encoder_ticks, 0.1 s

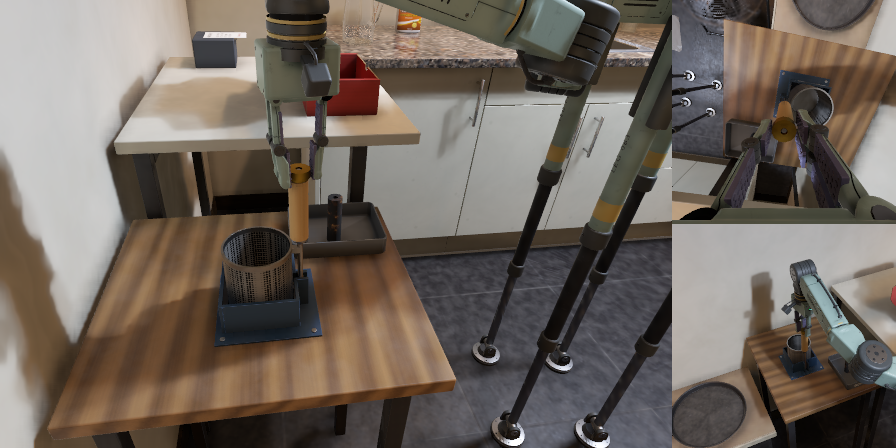R joints -72 105 80 57 -98 -106 81, 693 430 235, 0 0 -100, 92 38 0, 30. Torso joints 618. Base. Camera 627 925 479, 3 -83 -55, -100 -6 3
1229,3244,2964,2691,933,839,2966,30,618,0,0,2048

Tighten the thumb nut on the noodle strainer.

1231,3245,2965,2688,933,837,2966,39,618,0,0,2048
